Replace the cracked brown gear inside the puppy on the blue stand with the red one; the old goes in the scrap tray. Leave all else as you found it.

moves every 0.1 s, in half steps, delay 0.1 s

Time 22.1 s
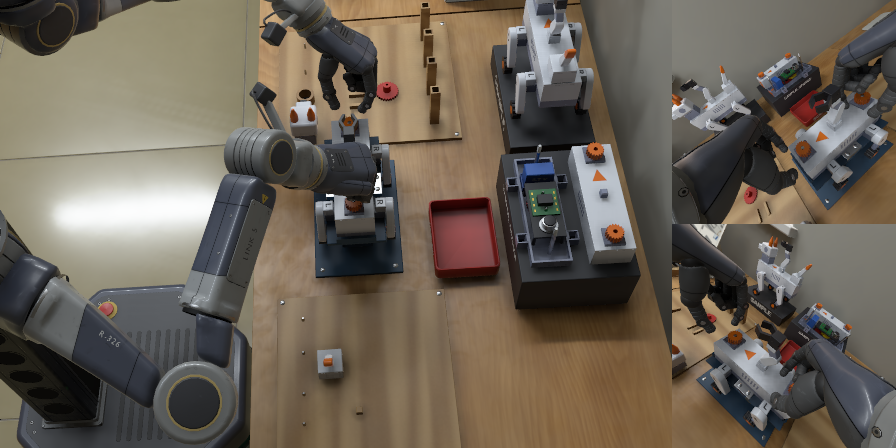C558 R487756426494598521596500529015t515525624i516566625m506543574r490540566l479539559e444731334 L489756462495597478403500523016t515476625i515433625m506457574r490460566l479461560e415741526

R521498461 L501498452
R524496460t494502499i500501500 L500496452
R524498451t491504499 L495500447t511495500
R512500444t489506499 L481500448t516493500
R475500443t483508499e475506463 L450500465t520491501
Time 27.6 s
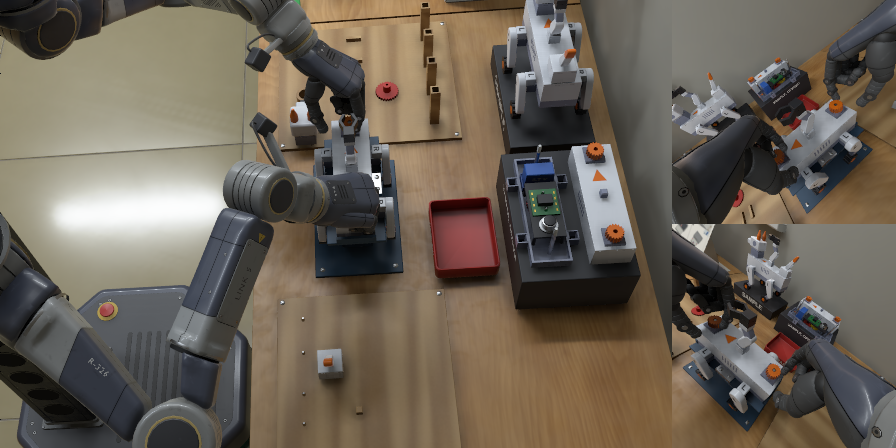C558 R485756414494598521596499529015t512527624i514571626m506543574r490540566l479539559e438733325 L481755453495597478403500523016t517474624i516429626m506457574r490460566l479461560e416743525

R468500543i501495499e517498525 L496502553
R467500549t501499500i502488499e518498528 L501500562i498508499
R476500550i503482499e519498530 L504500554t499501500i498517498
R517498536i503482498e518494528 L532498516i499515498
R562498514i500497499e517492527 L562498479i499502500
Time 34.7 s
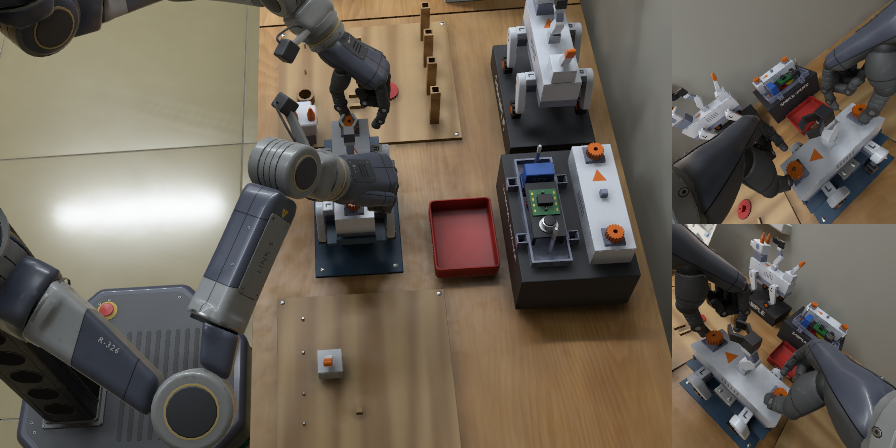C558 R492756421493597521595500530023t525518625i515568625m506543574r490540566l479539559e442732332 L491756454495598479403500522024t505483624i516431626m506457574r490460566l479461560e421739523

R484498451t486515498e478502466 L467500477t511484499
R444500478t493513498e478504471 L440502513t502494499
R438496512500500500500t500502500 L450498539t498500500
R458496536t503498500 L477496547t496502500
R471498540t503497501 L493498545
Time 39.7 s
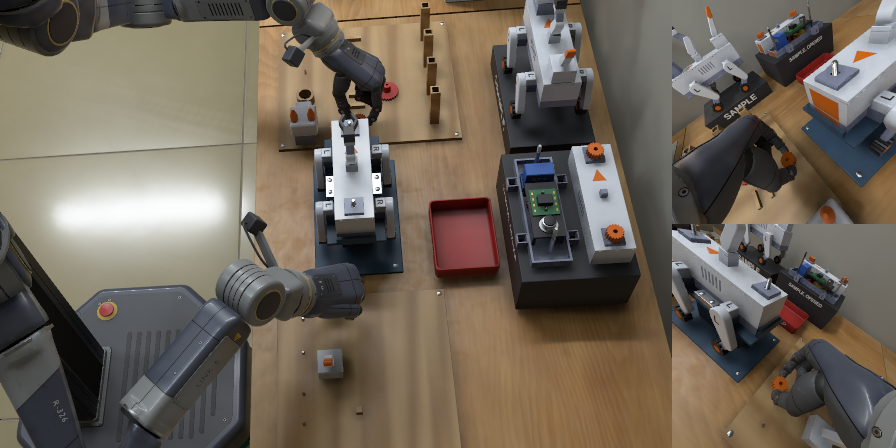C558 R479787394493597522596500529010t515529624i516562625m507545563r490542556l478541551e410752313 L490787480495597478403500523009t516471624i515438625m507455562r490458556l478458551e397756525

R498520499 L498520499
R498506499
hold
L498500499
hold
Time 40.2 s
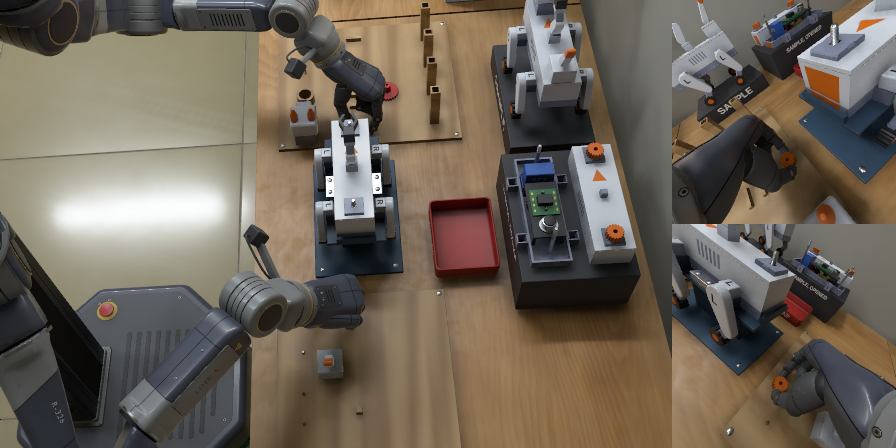C558 R479792394494597522596500529009t516529624i516562625m507545563r490542556l478541551e408754314 L490792480495598478403500523009t516471624i515438625m507455562r490458556l478458551e395759524

hold
hold
R501502498
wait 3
Rt500507498i501493498 Lt500492498i501508498
Rt500501500i500500501 Lt500499500i500500501
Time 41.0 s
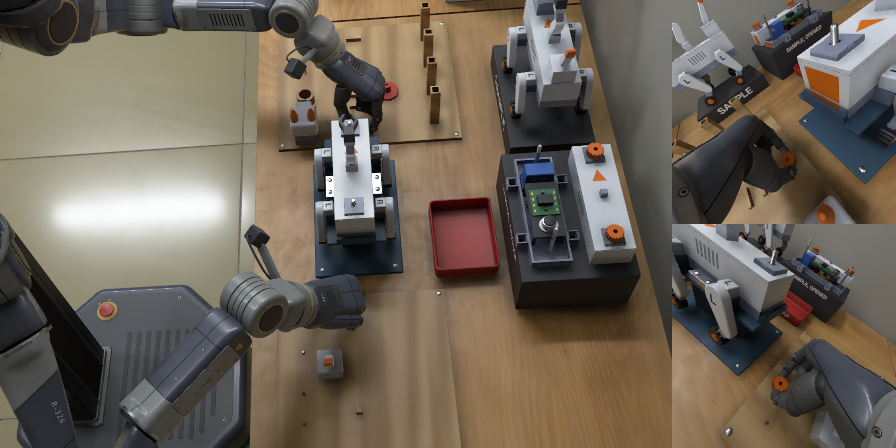C558 R479792394493597522596500529010t516529624i516562625m507545563r490542556l478541551e408754314 L490792480495598478403500523009t516471624i515438625m507455562r490458556l478458551e395758524

Rt500498500i500501500 Lt500502500i500499500
Rt500497500i500503500 Lt500503500i500497500
Rt500497500i500504500 Lt500503499i500496499
Rt500493500i500508500m500500502r500499502l500499501 Lt500507500i500492500m500500502r500501502l500501501
Rt499492500i500510500m500499506r500497503l500499504 Lt500507500i500491500m500500506r501503503l501502505
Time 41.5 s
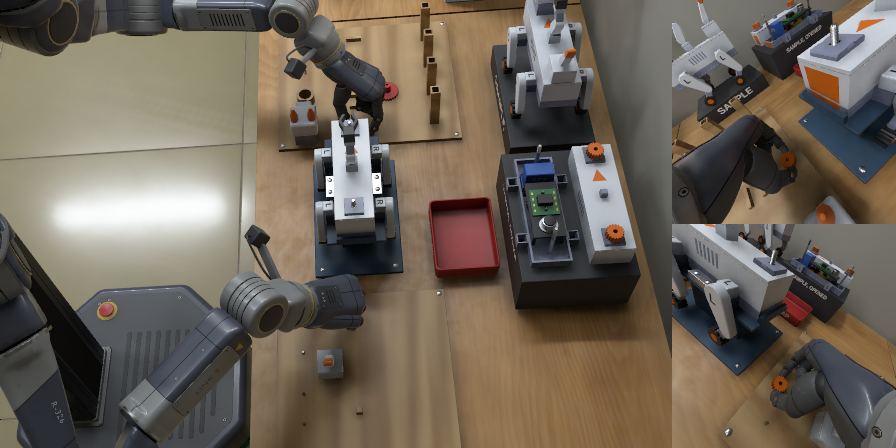C558 R479792394494597522596500529013t516526624i516564625m507545563r490542556l478541551e408754314 L490792480495597478403500523013t516474624i515435625m507455562r490458556l478458551e395759524

Ri499509500r500499506l500499503 Lt500506500i500492500m500500507r500501506l500501503
Rt498495500i499507500m500500506r500499504l501499505 Lt500504500m500500506r500501504l501501505
Rm500500506r500500503l501499504 Lt499503500m500501505l500501504
R498496499t499499500r500500505l501499504 L498492499t500497500i500502500m500501505r500500504l501501504
R498484499t500507499i501494499r500500503 L498476499t500491499i500507499m500501501r500500502l501500501
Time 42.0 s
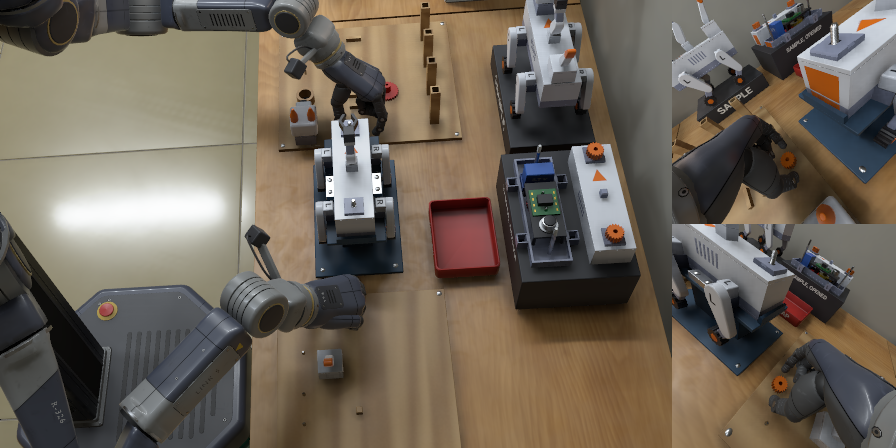C558 R479792394494597522596500529025t516520624i515575625m507544571r490540562l479539557e408754314 L490792480495597478403500523025t515481624i515426625m507456571r490460562l478460557e395759524

R497472501t500513498i501487498m500500497r500501499l500500499 L497454501t501486498i501512498m500500497r500499498l501500498
R497468501t501515497i502485497r500500497l501500497 L495434507t500487498i501512498m500500497r500500497
R497476501t500498501i500502501m500500501r500500501l500500501 L493418510t499505501i499496501m500500502r500500502l500500502e515462524
Rt500491502i499508502m500500502l500500502 L493408512t499510502r500500502l500500502e518454528
Rt499490502l500500502 L494414513r500500502e518458523
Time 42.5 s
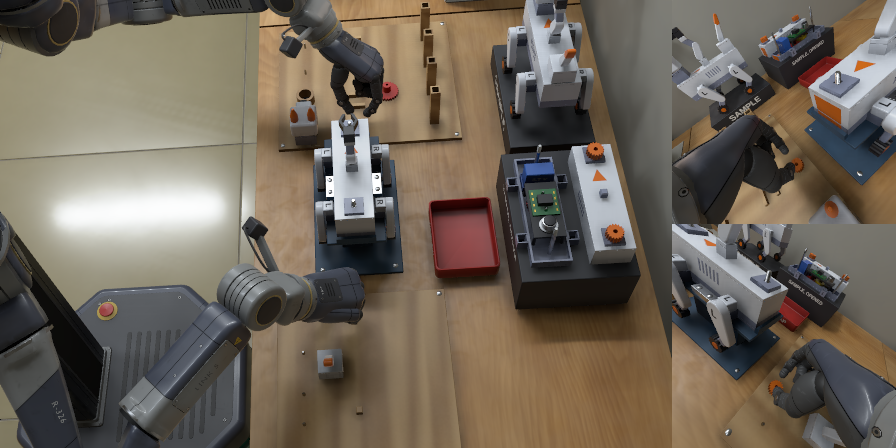C558 R479786394494597522596500529007t516531622i516564624m507544571r490540563l479539557e410752313 L489779481495598478403500522007t515469623i516436624m507457571r490460562l479461557e398753527

R498500499m500500502r500500501 L493432510r500500502l500500501e514468517
L495458507i500499500e510478511
L497482501
hold
hold
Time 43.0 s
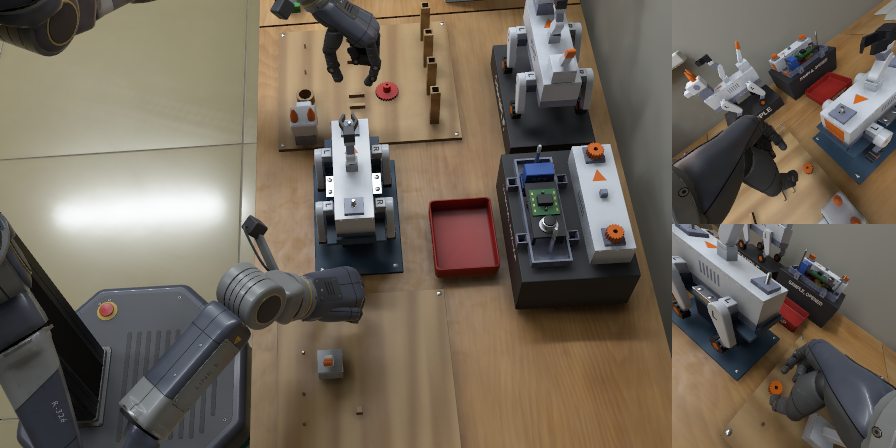C558 R479786394493597522596500529021t515521624i515572625m507544574r490540566l479539559e410752313 L488764483495598478403500522021t515478624i515428625m507457574r490460566l479461560e401746532

hold
hold
hold
L500500500
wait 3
Rt500499500i500502500
Rt500492502i500509502m499498509r500500503l500500501
Rt500482502i502521502m498510532r499502526l501498514
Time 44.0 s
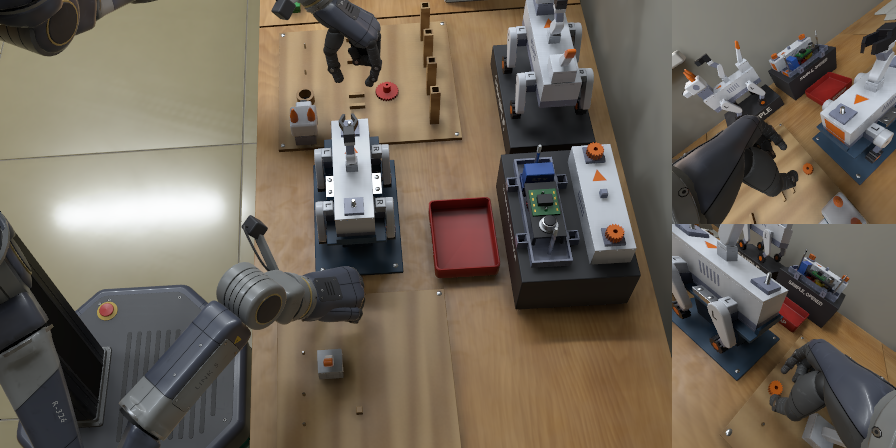C558 R479786394493597522596500529022t515521624i515573625m507544574r490540566l479539559e410752313 L488764483495597478403500523021t515478624i515428625m507457574r490460566l479461560e401746531

Rt500473500i502526499m497540547r496527551l499509538
Rt501478498i503517498m498561538r497555550l493541546
Rt500484497i504513497m499551517r498557527l491562528
Rr501536505l495550505
Rm501509499r501515498l499524495
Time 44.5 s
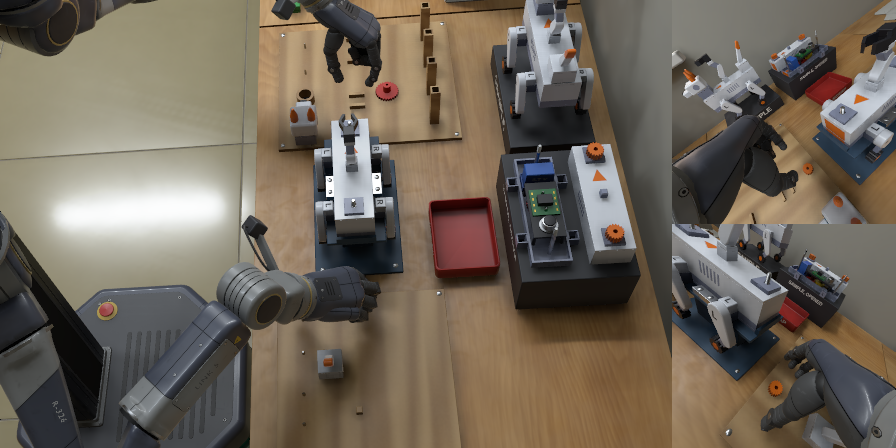C558 R479786394493597522596500529093t515491624i519602625m503598627r487588624l473576610e410752313 L488764483495597478403500523021t515478624i515428625m507457574r490460566l479461560e401746531

Rr500510498l501509496
R498488499498502499500t500509501i501491501m500493499r500494499l500496502
R499466502496504498500i500488501m500488499r500490500
R500442509494506499500t500508501i500494500m500489500r500490500l500497502e542470503
R502420521492508499500t500506500i500497499l500498501e566452509
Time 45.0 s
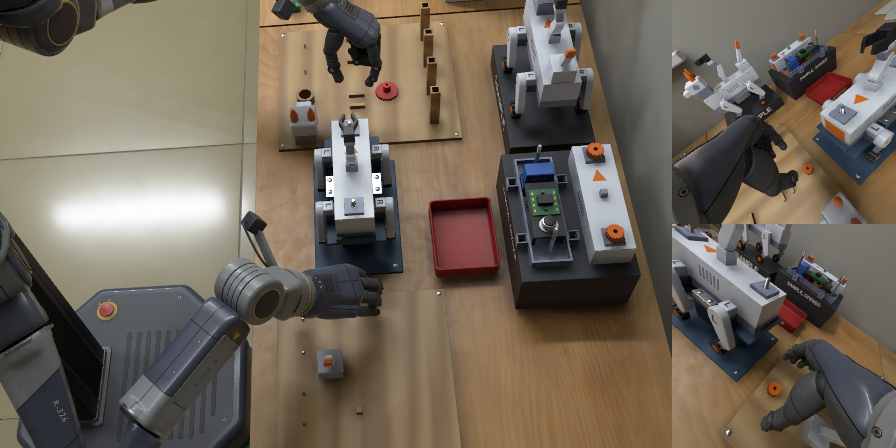C558 R479783394494598521596500527087t515495624i521596626m504599625r488596622l472596607e412751313 L488764483495597478403500523021t515478624i515428625m507457574r490460566l479461560e401746531

R507410534490510498500i500499500m500499500
R511408544488512497500t500509501i500495501m500498500
R515412555487512499500t500501500i500499500
R517420566487512499500m500499500e596426575
R517434575488512497500e585428586
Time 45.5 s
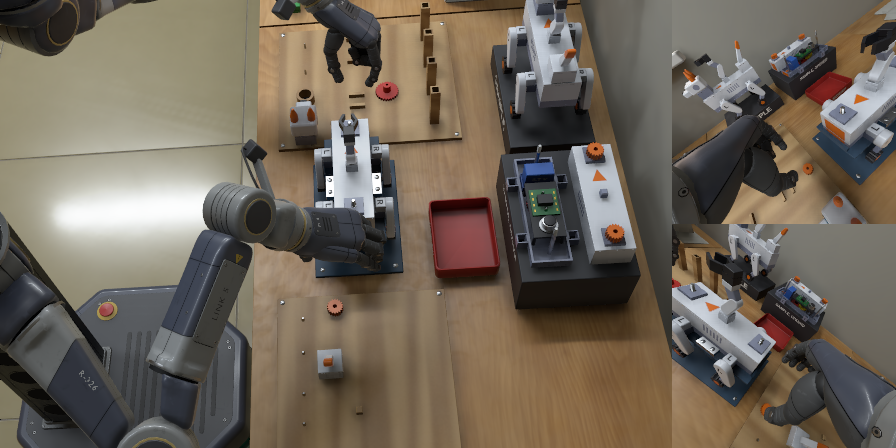C558 R482760403497599511598501518073t515504625i521591626m504593625r488593622l472594607e434736322 L488764483495598478403500523021t515478624i515428625m507457574r490460566l479461560e401746531

R520448579490510498500e568440593
R519472572492510499500e548460585
R514502557493508497500e529480568
R509524535495506498500
R502536514496504498500
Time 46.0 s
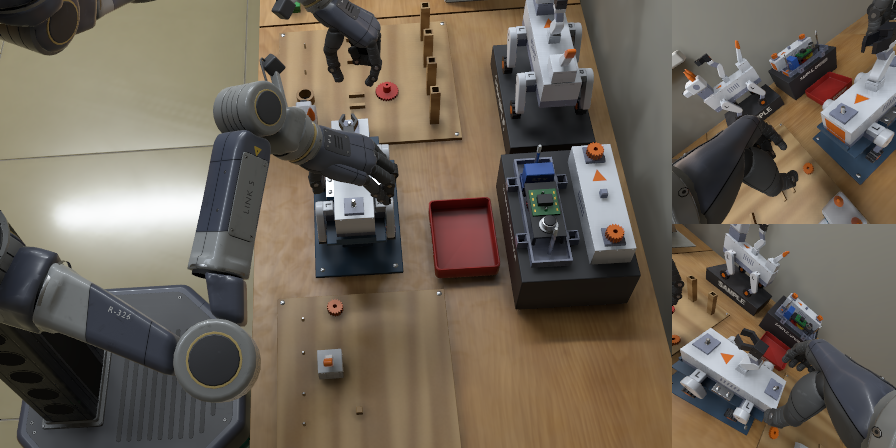C558 R487750423499600502600500508076t515502624i521593625m504593625r488593622l472594607e450722344 L488764484495597478403500523021t515478624i515428625m507457574r490460566l479461560e401746531

R499530502
R498514499
R498502499
hold
hold
Lt500501500i500498500
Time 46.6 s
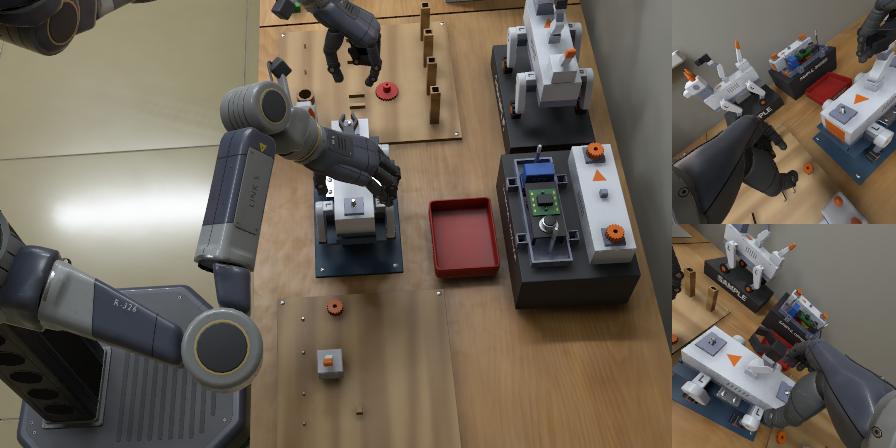C558 R488756425500600500600500506076t515501624i521593625m504593625r488593622l472594607e451725347 L488764484495597478403500523021t515478624i515428625m507457574r490460566l479461560e401746531

Lt500508502i499490502
Lt501516502i500480502
Lt500526499i500472498
Lt501522498i501480497
Lt500517497i501487497
Lt500509498
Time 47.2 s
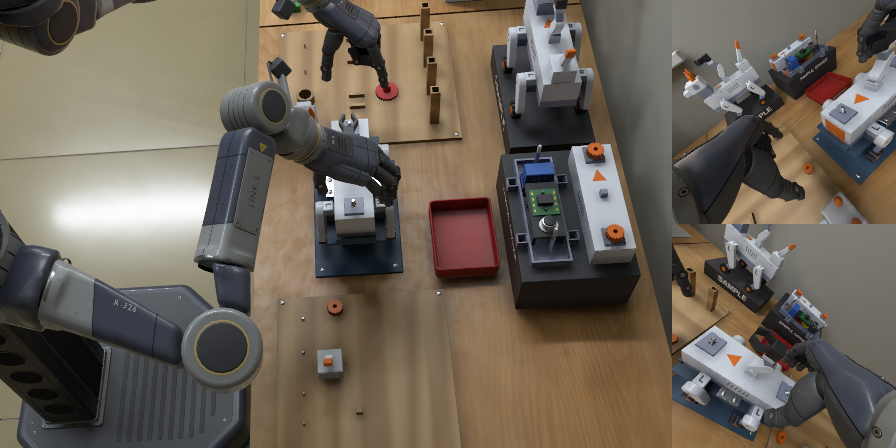C558 R488756425500600500600500506076t515501624i521593625m504593625r488593622l472594607e451725347 L488764484495597478403500523060t515503625i515400625m507457574r490460566l479461560e401746531

hold
hold
R497516497 Lt500492501i500508502
R497530497498500499500 Lt500489501i500511501
R497532497 Lt500487501i500512501
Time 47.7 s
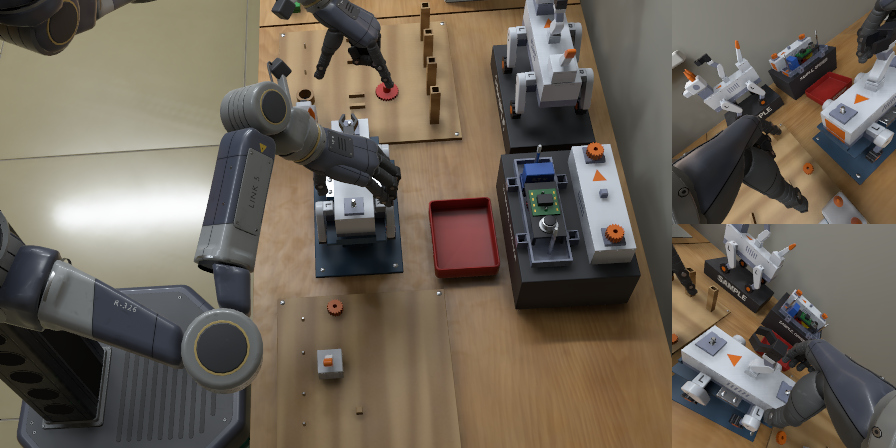C558 R488757425500600500600500506076t515501624i521593625m504593625r488593622l472594607e450725347 L488764484495597478403500523068t515510624i515396624m507457574r490460566l479461560e401746531

R497526497 Lt500490497i500512494
R499514497 Lt500489490i500513487
Lt501487483i501512483
Li501510489
Lt501489491i501510495
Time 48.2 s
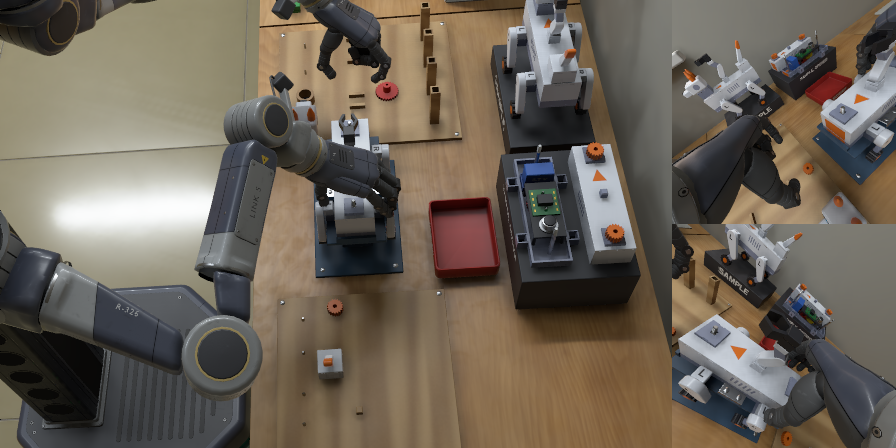C558 R488763424500600500600500506076t515501624i521593625m504593625r488593622l472594607e449729346 L488764484495597478403500523035t516489615i516420613m507457574r490460566l479461560e401746531

Lt500491497i500506499
Lt500497499i500503499l500500499
L497498497t500500499i501503500l501500500
R497498497 Lt500499500i500503500
Li500502500
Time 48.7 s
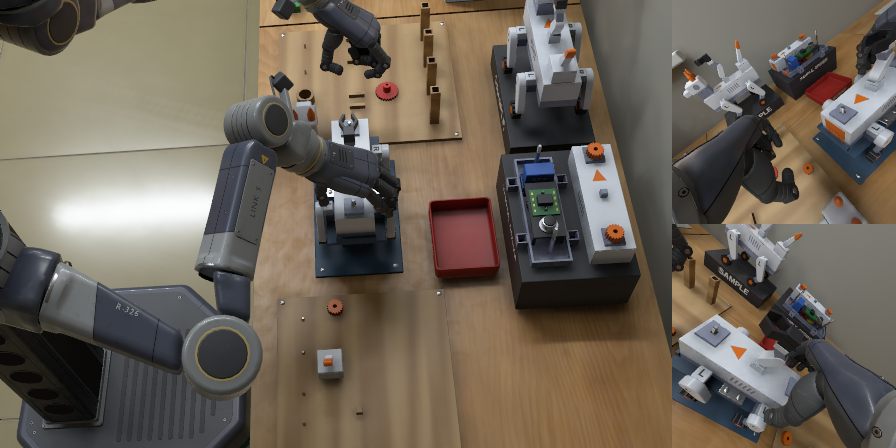C558 R488763424500600499600500506076t515501624i521593625m504593625r488593622l472594607e449729346 L488764483495597478403500522021t517479606i517430608m507457574r490460566l479461559e401746531

Lt501496500
R498498499 Lt500498499i500503499
Lt500498500i500499500
Rt500505500i500494500m500495500r500495500l501496502 Lt500499500i500502500
Li500499500
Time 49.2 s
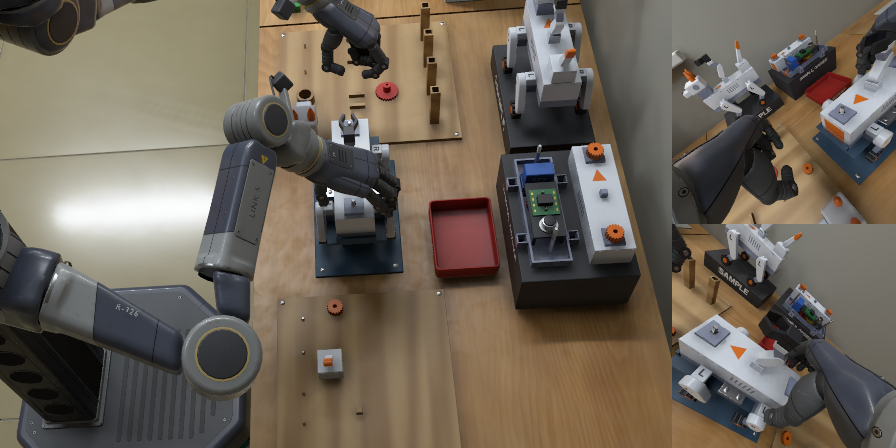C558 R488763424500600499600500506076t515502624i521592625m504592625r488593622l472594607e449729346 L488764483495597478403500523016t517475606i517432607m507457574r490460566l479461560e401746531

Rt500505500i500494500m500495500r500495500 Li500499500
Rt500505500i500494500m500495500r500495500l500494501
Rt500505500i500494500m500495500r500495500l500494501
Rt500504500i500494500m500495500r500495500l500495500
Rt500504500i500495500m500495500r500495500l500497500
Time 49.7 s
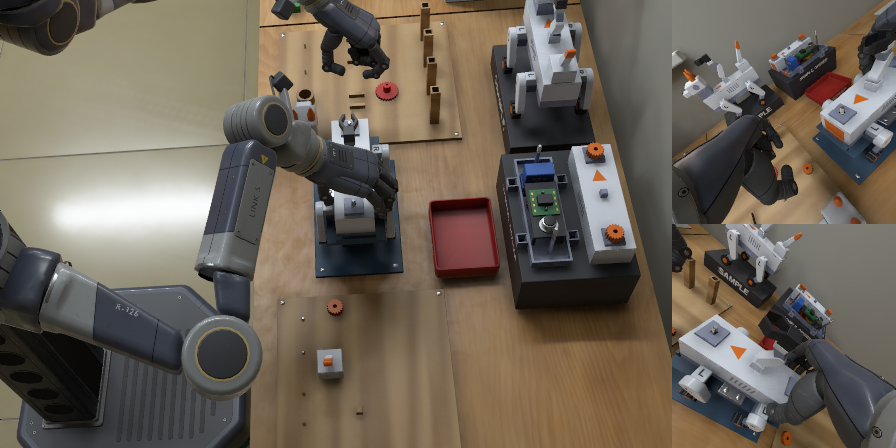C558 R488763424500600499600500506058t515510624i521582625m504584625r488584622l473585610e449729346 L488764483495597478403500523015t517474606i517431607m507457574r490460566l479461560e401746531

Rt500499500i501500500m500495500r500495500l500497500
Rt500499500m500495500r500495500l500496500
Rt500505500i500497500m500499500r500495500l500495500
Rt501517498i499492499m500498499r500498500
Rt501527496i499487499m500496499r500497499
R496494498t501528495i500487498m500494498r500496499e503490499
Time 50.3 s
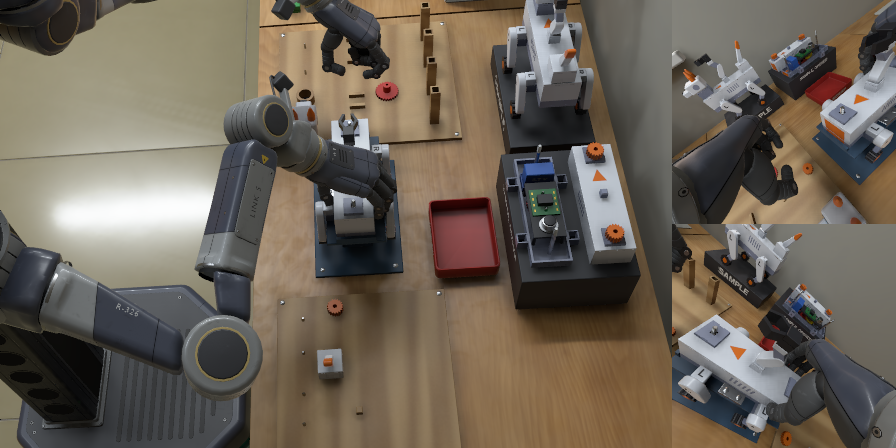C558 R488763424500600499600500506054t515510624i521580625m504580625r488578622l473578609e449729346 L488764483495597478403500523015t517474606i517431607m507457574r490460566l479461560e401746531

R499484497t501528495i500485498m500492498l500498500
R499466497r500496500
R498446499m500492499
R498430499
R498420499e511456509
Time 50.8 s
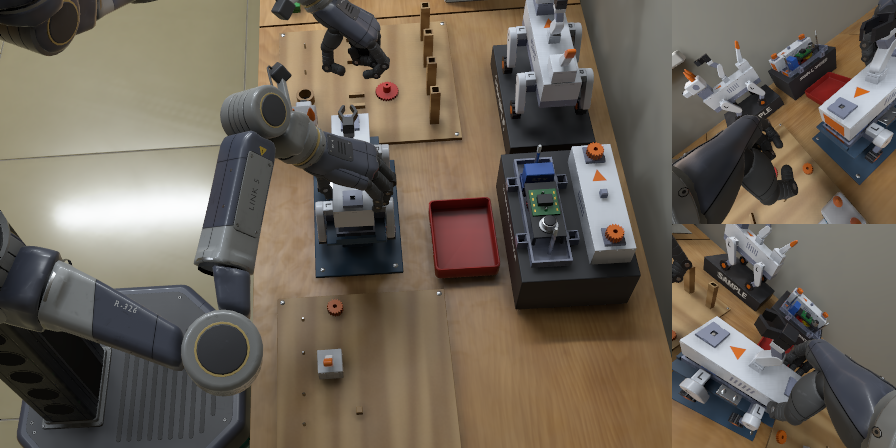C558 R488756424500600499600500506052t515512624i521579625m504579625r487579622l473577609e451725347 L488764483495597478403500523015t517474606i517431607m507457574r490460566l479461560e401746531

R496418498e510454511
R497422497e508458508
R503434484e503466499
R509446465e496478479
R514464438e488490453
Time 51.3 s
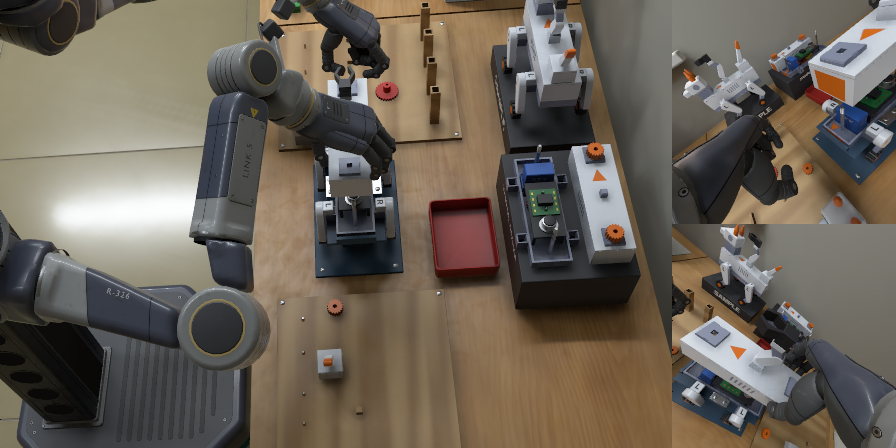C558 R488736423500600499600500506052t515512624i521579625m504579625r487579622l473576609e453713349 L488764483495597478403500523015t517474606i517431607m507457574r490460566l479461560e401745531

R521482413e478504431
R525500399e470520425
R526514398e462528422
R524528401e458532427 L498498499
R523540403e453540433
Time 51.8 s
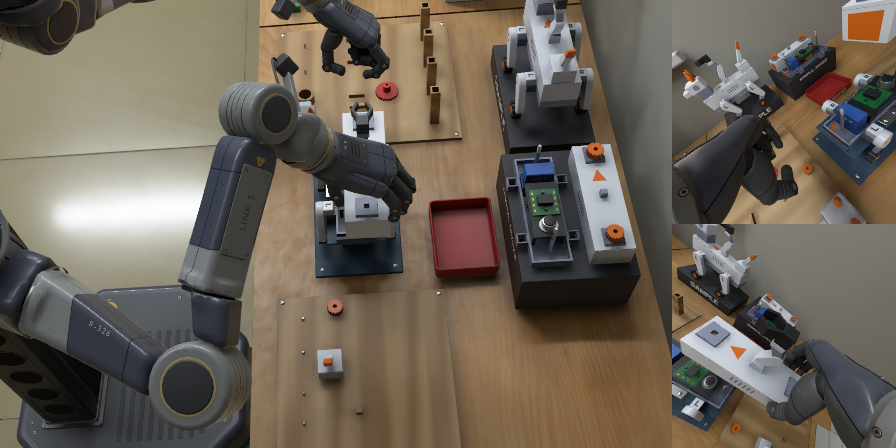C558 R494733401500600500600500506052t515512624i521579625m504579625r487579622l473576609e446715331 L488764483495597478403500523015t517474606i517431607m507457574r490460566l479461560e401746531

R523548409e450546441
R521558413e448548449
R520566421500502500500e451548458
R519574427e451550467
R517582437e451552476
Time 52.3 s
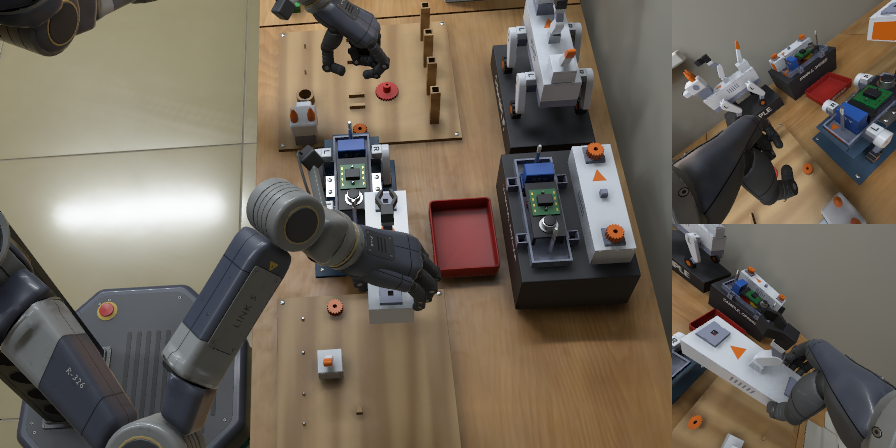C558 R501747377500600499600500506052t515512624i521579625m504579625r487579622l473576609e433727316 L488764483495597478403500522015t517474606i517431607m507457574r490460566l479461560e401746531

R513588447e453552483
R508594458e458552492
R505598469t500528495r501496499e461552498
R504590480e470544504
R502574490e477536507
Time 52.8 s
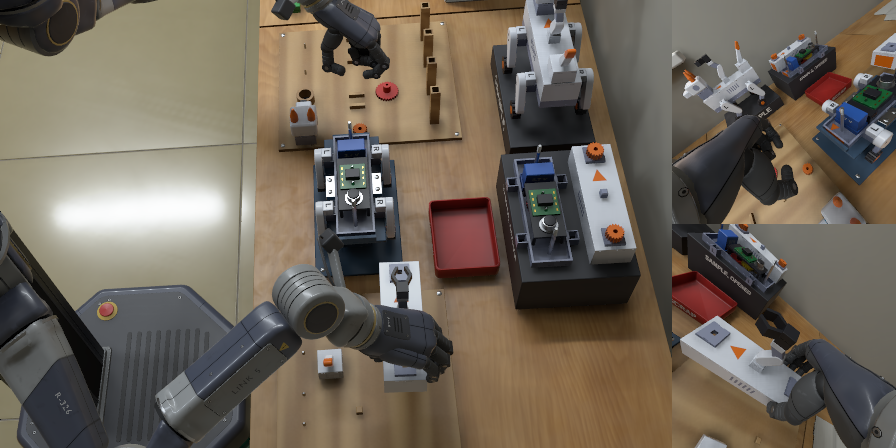C558 R505772363500600499600500506052t515512624i521579625m504579625r487579622l473576609e420741312 L488764483495597478403500523015t517474606i517431607m507457574r490460566l479461560e401746531

R498554495e486526507
R498536499e491518505
R498520499
hold
hold
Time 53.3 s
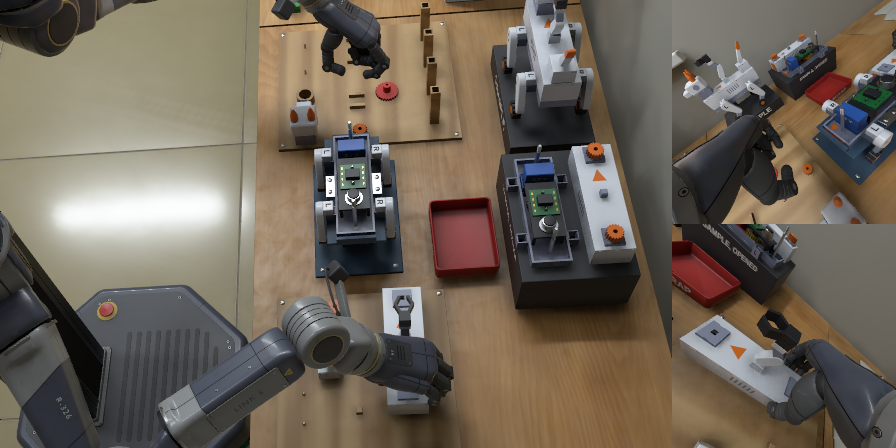C558 R505786362500600499600500506052t515512624i521579625m504579625r488579621l473576609e416748314 L488764483495597478403500523015t517474606i517431607m507457574r490460566l479461560e401746531

hold
hold
hold
R499498502
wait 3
Rt499514498i500492499m500496499r500498500 L497492477503496499500
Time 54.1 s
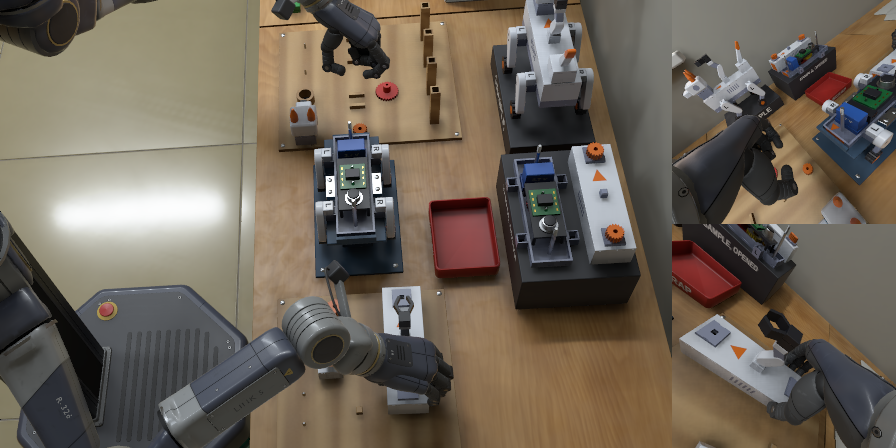C558 R505787362500600500600500506052t515512624i521579625m504579625r488579621l473576609e416748314 L488764483495597478403500523015t517474606i517431607m507457574r490460566l479461560e401746531

Rt500499500i500499500m500499500r500499500 L496486450506492496500
Rt500499500i500502500m500502500r500502500l500502500 L495480423511488496500
Rt500498500i500503500m500503500r500503500l500503500 L496478406512486497500e563474482
Rt500498500i500504500m500504500r500505500l500505500 L497478398513484495500e578468473
R497498501t500495500i500506500m500507500r500507500l500510500 L495480397513484495500e586468459
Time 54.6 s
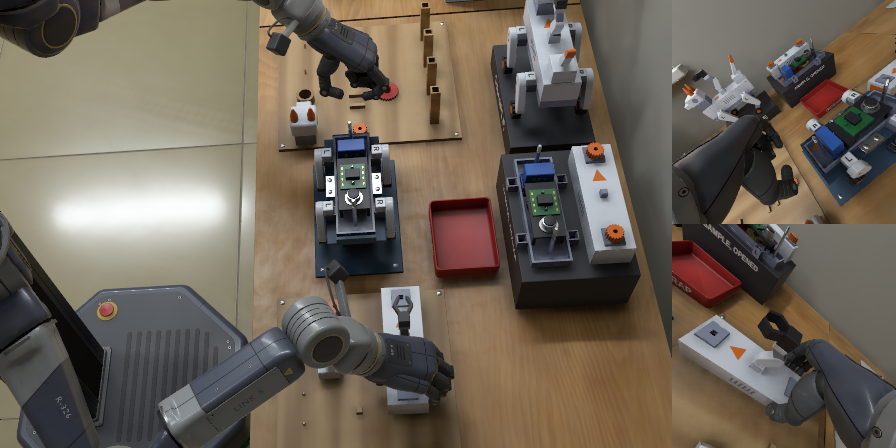C558 R505786362500600500600500506058t515509624i521582625m504582625r488581622l473578610e416748314 L488760466499599486401501513015t517474606i517431607m507457574r490460566l479461560e410743529

R497484501t500496500r500506500l500508500 L495482397512484497500e592468445
R498470499t500498500 L494488399512484497500e590470430
R498464499m500501500l500503499 L496498411511486496500e575476430
R497466501t500501500 L496506430509488495500e554486437
R497478501 L496518459506492496500e529496460
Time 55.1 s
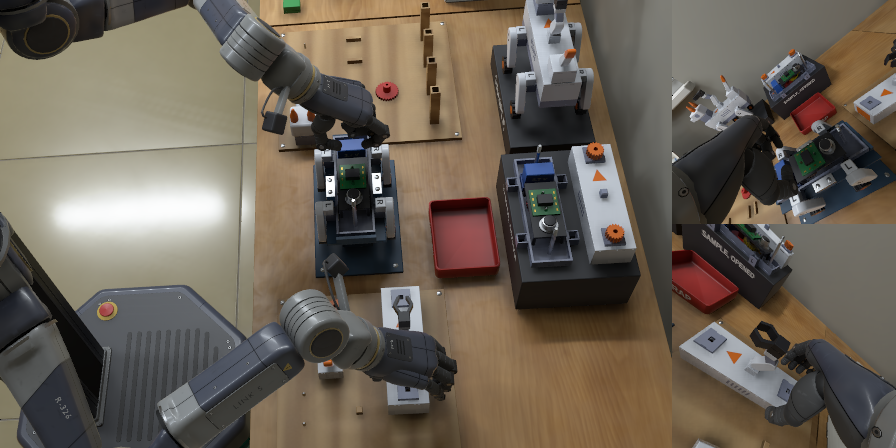C558 R505781362500600500600500506067t515505624i521587625m504588625r488588622l473588609e417746313 L488757440504600498400504499015t517474606i517431607m507457574r490460566l479461560e433734513

L497524483503496499500
L497516497
hold
hold
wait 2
L498500504
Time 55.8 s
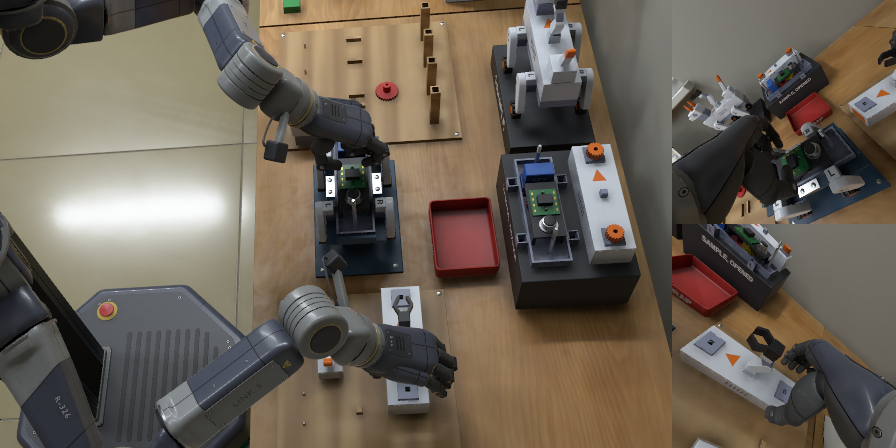C558 R505779362500600500600500506067t515506624i521587625m504588625r488588622l473590609e418744313 L487761436505600500400505497015t517475606i517431607m507457574r490460566l479461560e436734508

hold
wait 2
Ri500501500
Rt500496501i500506501m500503501r500494499l500498501
Rt500489500i501512500m501509500r500472490l502484502
Rt500485499i502515499m502514500r502455467l506456489
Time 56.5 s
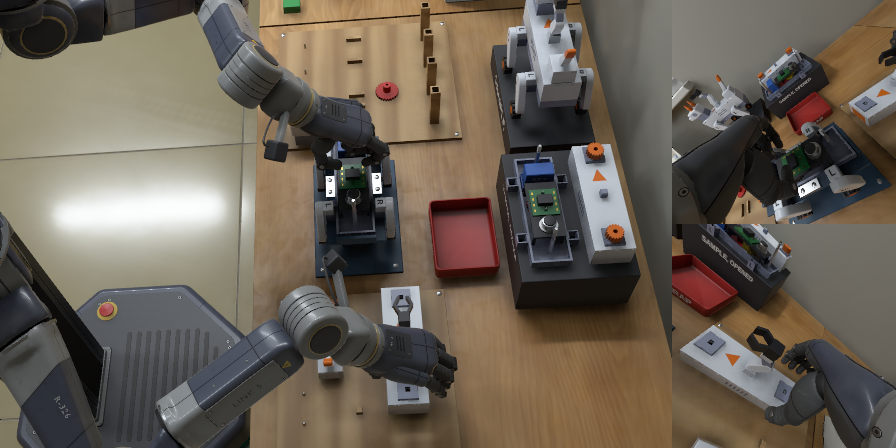C558 R505779362500600500600500506073t515503625i521592626m504590626r488583621l473588609e418744313 L487761437505600500400505497015t517475606i517431607m507457574r490460566l479461560e436735508

Rt500487498i502512498m502515499r502462453l507451463
Rr502482462l504471452
Rl500495467
Rl499502485
Rr500500498l500501496
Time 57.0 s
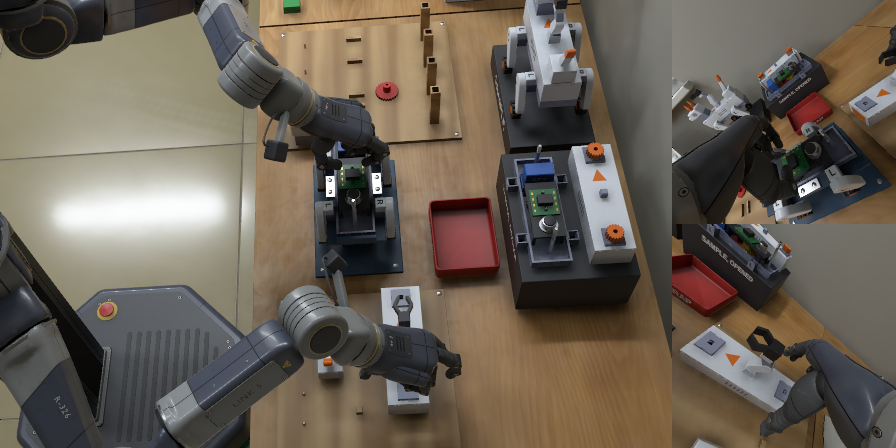C558 R505779362500600500600500506096t515488623i523606624m506606625r490539571l478539563e418744313 L487761437505600500400505497015t517475606i517431607m507457574r490460566l479461560e436735508

Rr500501495l501500497
Rr500501496
hold
Rt500509501i500491501m500494500 L497502501
Rt500516501i500484501m500487500 L498516504
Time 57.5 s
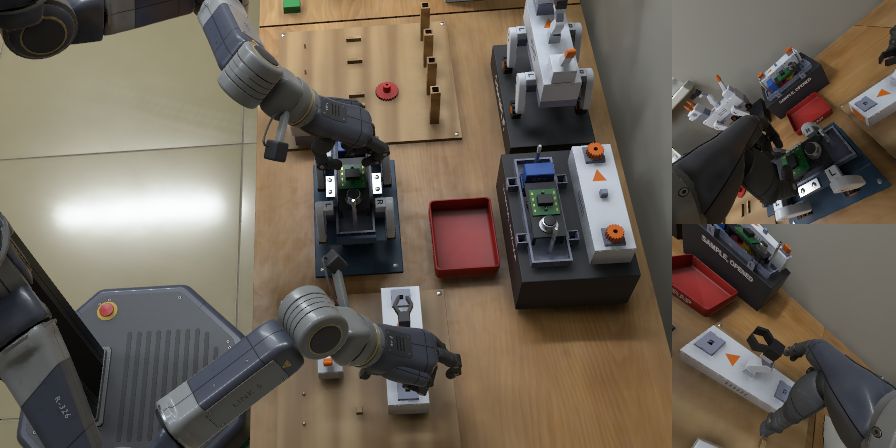C558 R505779362500600500600500506096t515488623i523606624m506606625r490540567l479539559e418744313 L487761437505600500400505497015t517475606i517431607m507457574r490460566l479461560e436735508

Rt500515501i500486501m500487500 L498528504
Rt500512500i500488500m500488500 L499528502
Ri500495500m500488500 L497522501
Rt500506500i500496500m500495500 L497510501501500498500
Ri500497500m500495500
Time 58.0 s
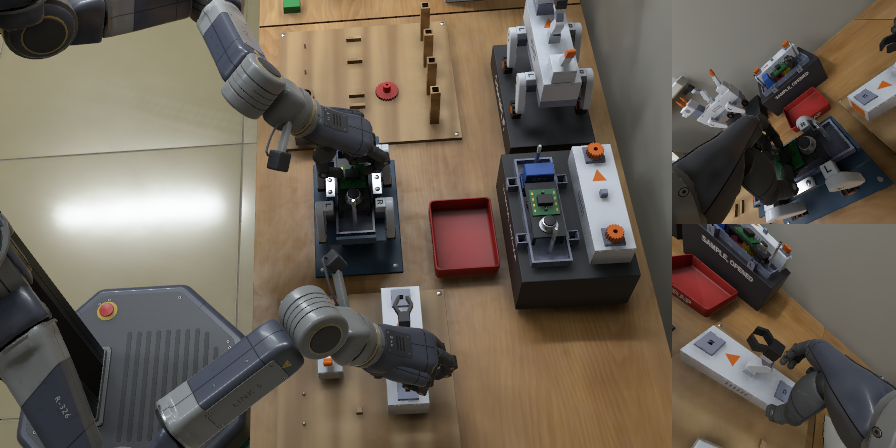C558 R505779362500600500600500506063t515508624i523586625m506586625r490540567l479539559e418744313 L487767437505600500400505497015t517475606i517431607m507457574r490460566l479461560e434738509

Rt500505500m500499500r500500499
Rt501513499i500494500m500495499r500500497l500500498
Rt500504500i500497500m500497500r500500499l500501500 Lt500495500i500505500
Rt500496500i500501500m501500500l500500501
Ri500502500 Li501505500
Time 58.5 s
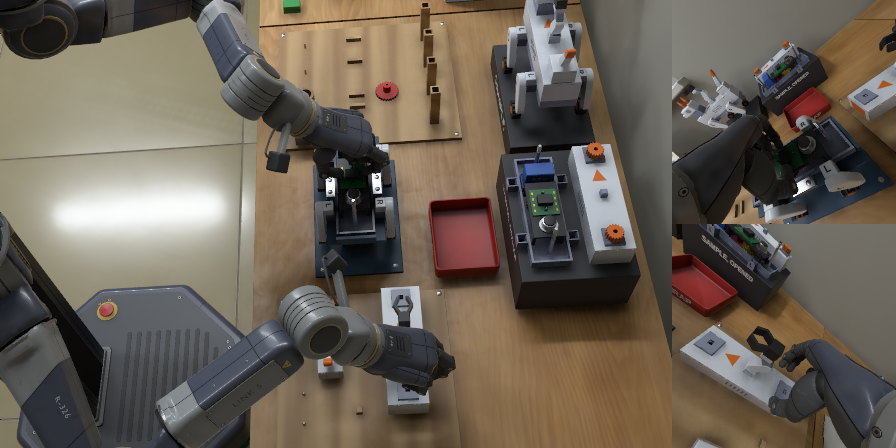C558 R505779362500600500600500506049t515517624i523581625m506581625r490540565l479539558e418744313 L487767437506600500400506497012t517472606i517434608m507457574r490460566l479461560e434738509

Li501505500
Lt500502500i500501500
Lt500500499i500502499m500500499r500500498l500500498
R499494502 L497498501t501497498i501503498m500500497r500500497
R498472504 L497488501i501503498r500500497l500500497
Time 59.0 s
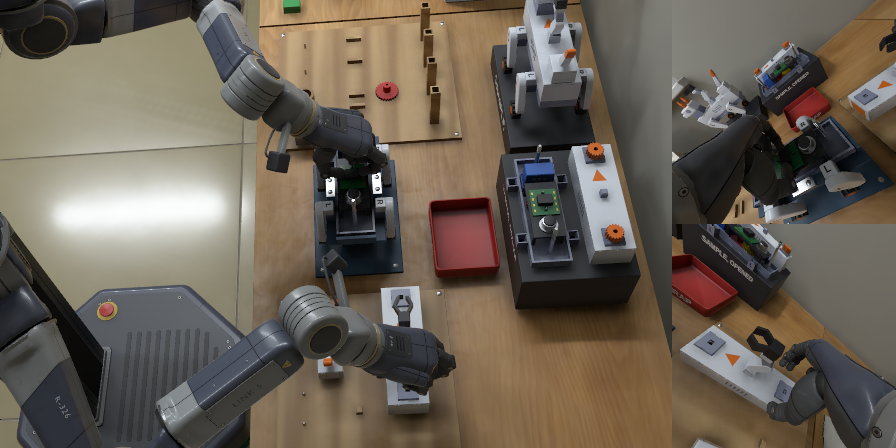C558 R505779362500600500600500506057t515511624i523582625m507583625r490540566l479539560e418744313 L487767437506600500400506497010t517472606i518437608m507457573r490460565l479461558e434738509

R496448509 L497472503t501496499i501505499m500500497r500500497
R492424523 L498454510t500496499m500500497r500500497l501500498e510472507
R487412540 L495442526m500500497r500500497l501499498
R482416560501500498500e548454515 L490442557i500505498m500500497r500500497l500499498
R479428578e554454526 L484456585
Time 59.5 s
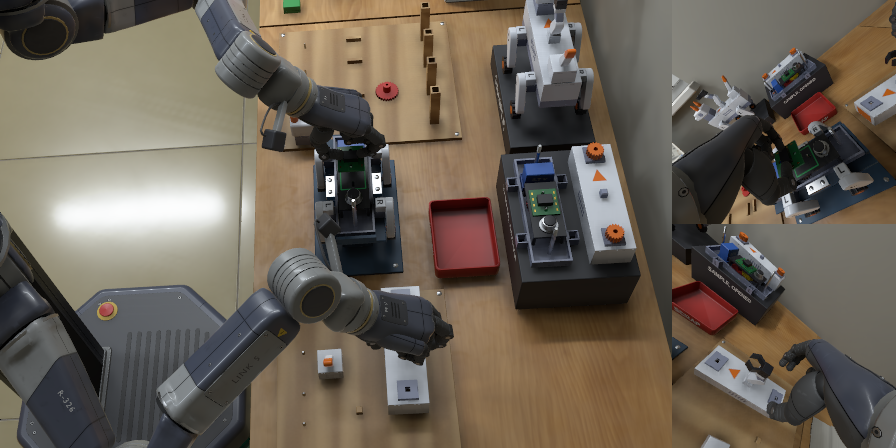C558 R503762368500600500600500506057t515511624i523582625m507583625r490540566l479539560e424738313 L487757441506600500400506497008t518470607i518437608m507457568r490460560l479460555e435734510

R476444594e558462541 L482476601m500500497r500499497l500500498
R474460602500502500500e560470553 L482494610
R474476604e557478560 L481510612m500500497l500499498
R471486605e553482567 L482520610
R471496605e549486572 L482530606m500499499r499499499l500499499
